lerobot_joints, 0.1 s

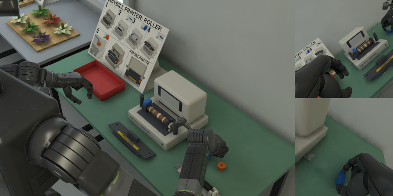R joints 18 40 -23 93 27 -61 41, 506 -327 26, 3 14 -99, 97 -26 -1, 14, tips 14 28 124, 19 68 125, 7 45 63, -10 43 56, -22 42 51. L joints 20 59 -45 134 24 -46 44, 383 139 152, 25 -24 -94, -83 44 -34, 27, tips 15 -26 124, 24 -67 125, 7 -68 126, -10 -40 66, -21 -39 59. Torso joints 364. Base. Camera -303 -647 1052, 61 44 -66, 58 -81 -1
{"right_j1.pos": 18.0, "right_j2.pos": 40.4, "right_j3.pos": -22.9, "right_j4.pos": 93.4, "right_j5.pos": 27.2, "right_j6.pos": -60.9, "right_j7.pos": 40.8, "right_grip.pos": 14, "right_thumb_x.pos": 14.4, "right_thumb_y.pos": 27.6, "right_thumb_z.pos": 124.0, "right_index_x.pos": 19.0, "right_index_y.pos": 67.7, "right_index_z.pos": 125.4, "right_middle_x.pos": 6.7, "right_middle_y.pos": 44.6, "right_middle_z.pos": 63.0, "right_ring_x.pos": -10.0, "right_ring_y.pos": 43.0, "right_ring_z.pos": 56.2, "right_little_x.pos": -21.9, "right_little_y.pos": 42.0, "right_little_z.pos": 50.7, "left_j1.pos": 20.0, "left_j2.pos": 58.9, "left_j3.pos": -44.6, "left_j4.pos": 133.8, "left_j5.pos": 23.8, "left_j6.pos": -45.8, "left_j7.pos": 43.6, "left_grip.pos": 28, "left_thumb_x.pos": 15.4, "left_thumb_y.pos": -25.9, "left_thumb_z.pos": 124.3, "left_index_x.pos": 23.8, "left_index_y.pos": -67.0, "left_index_z.pos": 125.1, "left_middle_x.pos": 6.9, "left_middle_y.pos": -67.8, "left_middle_z.pos": 125.8, "left_ring_x.pos": -9.9, "left_ring_y.pos": -39.8, "left_ring_z.pos": 65.8, "left_little_x.pos": -21.4, "left_little_y.pos": -39.0, "left_little_z.pos": 59.5, "t1.pos": 363.8, "forward.pos": 0.0, "left.pos": 0.0, "turn_left.pos": 0.0}

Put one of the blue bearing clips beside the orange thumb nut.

{"right_j1.pos": 17.8, "right_j2.pos": 40.3, "right_j3.pos": -22.9, "right_j4.pos": 93.3, "right_j5.pos": 27.0, "right_j6.pos": -60.8, "right_j7.pos": 40.8, "right_grip.pos": 1, "right_thumb_x.pos": 15.4, "right_thumb_y.pos": 35.1, "right_thumb_z.pos": 122.0, "right_index_x.pos": 18.6, "right_index_y.pos": 60.3, "right_index_z.pos": 123.4, "right_middle_x.pos": 6.7, "right_middle_y.pos": 44.6, "right_middle_z.pos": 62.9, "right_ring_x.pos": -10.2, "right_ring_y.pos": 42.5, "right_ring_z.pos": 55.9, "right_little_x.pos": -21.5, "right_little_y.pos": 42.0, "right_little_z.pos": 50.6, "left_j1.pos": 20.0, "left_j2.pos": 58.9, "left_j3.pos": -44.6, "left_j4.pos": 133.8, "left_j5.pos": 23.8, "left_j6.pos": -45.8, "left_j7.pos": 43.6, "left_grip.pos": 27, "left_thumb_x.pos": 15.5, "left_thumb_y.pos": -25.8, "left_thumb_z.pos": 124.3, "left_index_x.pos": 23.8, "left_index_y.pos": -66.3, "left_index_z.pos": 125.1, "left_middle_x.pos": 6.9, "left_middle_y.pos": -67.9, "left_middle_z.pos": 125.7, "left_ring_x.pos": -10.0, "left_ring_y.pos": -39.7, "left_ring_z.pos": 65.5, "left_little_x.pos": -21.1, "left_little_y.pos": -39.1, "left_little_z.pos": 59.4, "t1.pos": 363.8, "forward.pos": 0.0, "left.pos": 0.0, "turn_left.pos": 0.0}
